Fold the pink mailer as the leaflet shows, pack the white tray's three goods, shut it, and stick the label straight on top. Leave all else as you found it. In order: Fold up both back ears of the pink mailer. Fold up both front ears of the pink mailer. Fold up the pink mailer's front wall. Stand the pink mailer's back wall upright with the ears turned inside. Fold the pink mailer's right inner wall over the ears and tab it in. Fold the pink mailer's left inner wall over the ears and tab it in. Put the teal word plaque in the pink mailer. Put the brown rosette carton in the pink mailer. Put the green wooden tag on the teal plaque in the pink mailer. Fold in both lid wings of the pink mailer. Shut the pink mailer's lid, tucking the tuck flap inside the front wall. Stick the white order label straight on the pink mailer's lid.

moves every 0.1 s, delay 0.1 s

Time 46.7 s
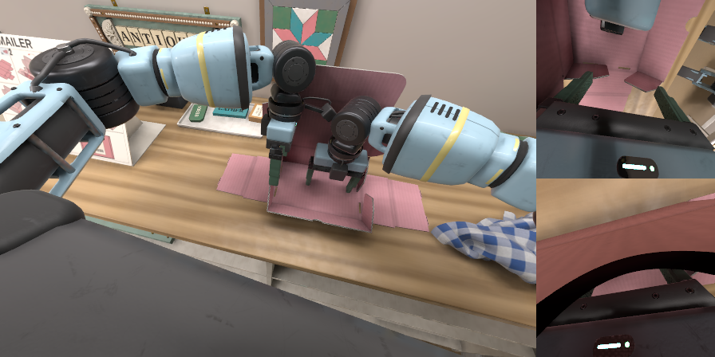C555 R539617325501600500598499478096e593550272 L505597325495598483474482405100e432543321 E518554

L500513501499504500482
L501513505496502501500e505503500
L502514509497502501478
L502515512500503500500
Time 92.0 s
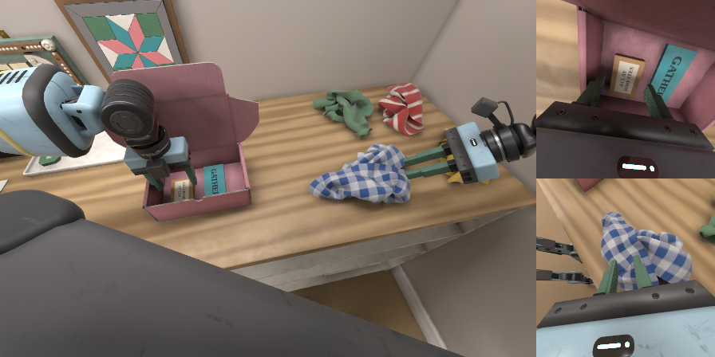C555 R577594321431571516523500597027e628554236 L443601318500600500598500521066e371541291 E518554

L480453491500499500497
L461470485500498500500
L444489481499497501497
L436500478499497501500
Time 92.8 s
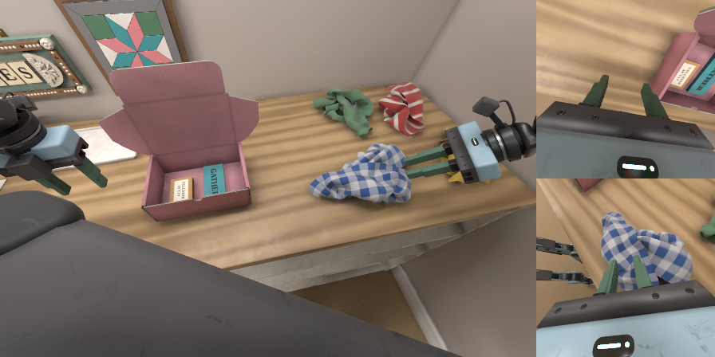C555 R577593321431571516523500597027e628554236 L400588302500600500596500528057e351545243 E518554

L437503479500497500500e501504439
L437503478500497501500e505498447
L436502478500498501500e507498453
L436502480500498501500e508501463
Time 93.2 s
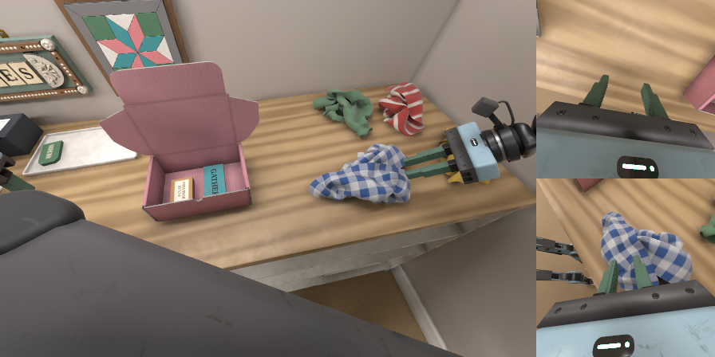C555 R577593321431571516523500597027e628554236 L372589293501600500595499531057e353546219 E518554

L438503485499497501500e506501476
Re500498500 L448507508499497501500e499499505
L460509534500497500500e492497532
L473511554500497501500e490495552
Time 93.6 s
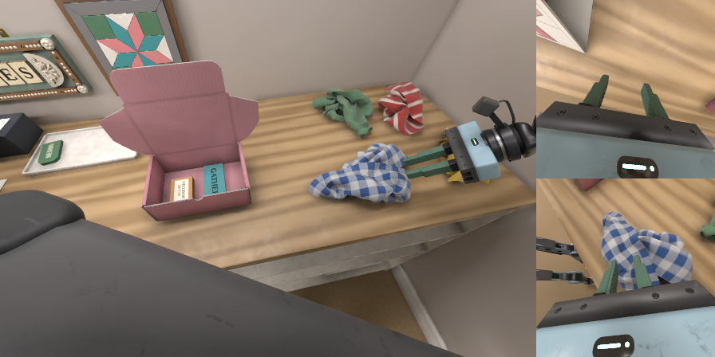C555 R577593321431571516523500597027e628553236 L349592296501600500593499536057e353546220 E518554

L483512564500497501500e493495561
L488511567500497501500e497494567
L490511567500497501500e502495567
L490511566501498501500
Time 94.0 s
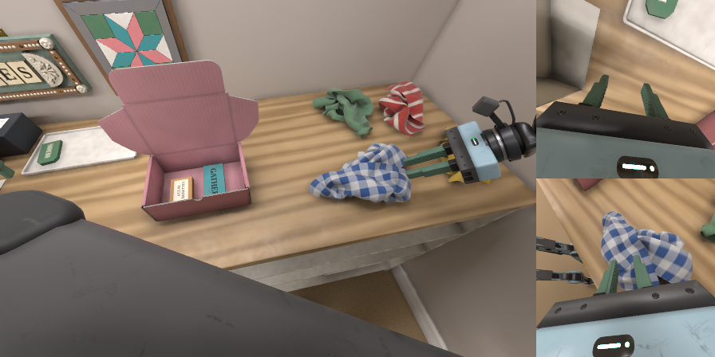C555 R577593321431571516523500597027e628553236 L342597323501600500592499540057e352544247 E518554

L491511561501498501500
L493509551501498501500
L495507542
L497505531500499501500
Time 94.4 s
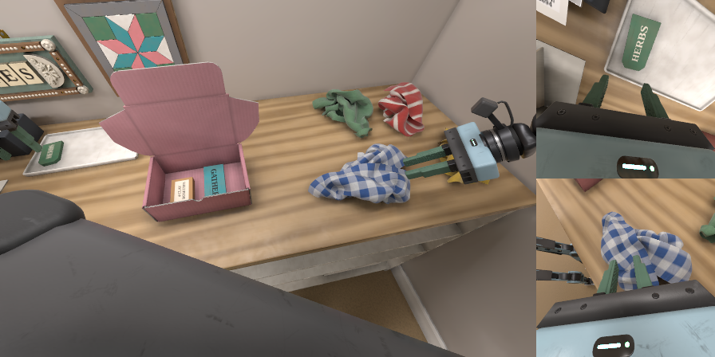C555 R577594321431571516523500597027e628554236 L338601344501600500591500542057e358542270 E518554

L499503522
L500502512
hold
hold
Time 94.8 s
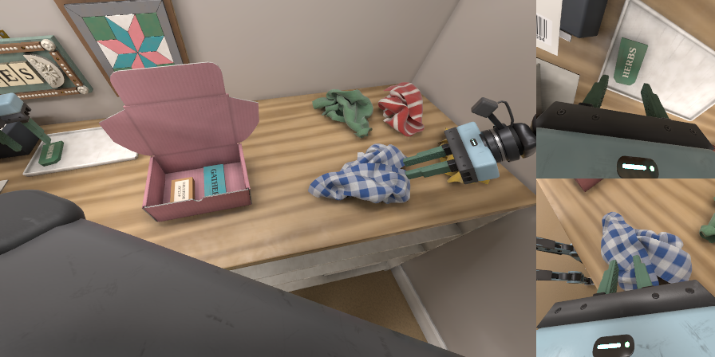C555 R577594321431571516523500597027e628554236 L337602350500600500590500543057e362542277 E518554

hold
L500508502501501500500
L500517503500502500500
L501523503500502500500
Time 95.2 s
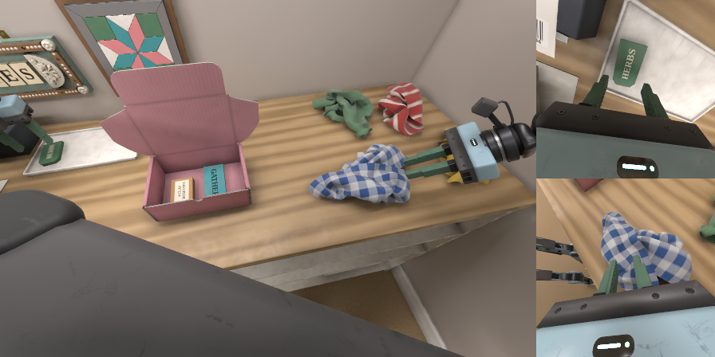C555 R577594321431571516523500597027e628554236 L337605351500600500591500542057e362542278 E518554

L501525502500502500500
L500520501
L500514500
L500509500
